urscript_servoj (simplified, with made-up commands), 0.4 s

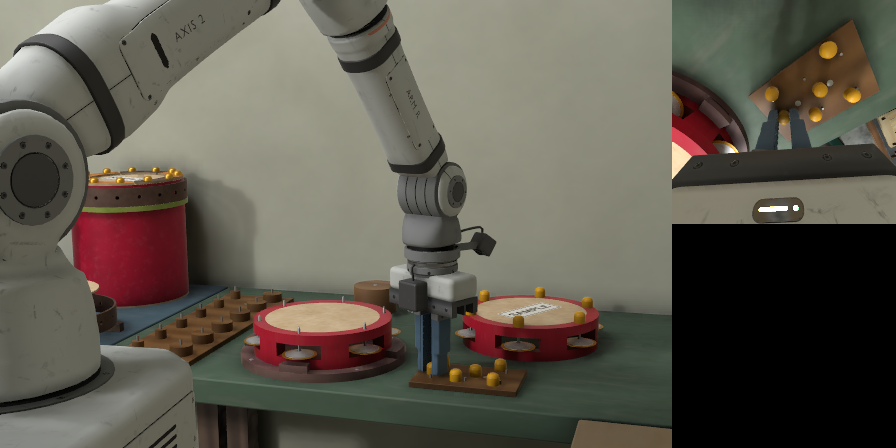R joints 25 54 90 1 35 10, 598 -252 22, 1 0 -100, -58 -81 -1, 14. Torso joints 511. Base. Camera -573 -436 397, 95 25 -16, 25 -97 -2
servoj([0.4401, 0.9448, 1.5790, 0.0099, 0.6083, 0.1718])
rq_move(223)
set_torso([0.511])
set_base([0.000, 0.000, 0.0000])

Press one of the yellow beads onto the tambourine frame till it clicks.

servoj([0.4367, 0.8941, 1.5939, 0.0092, 0.6438, 0.1759])
rq_move(255)
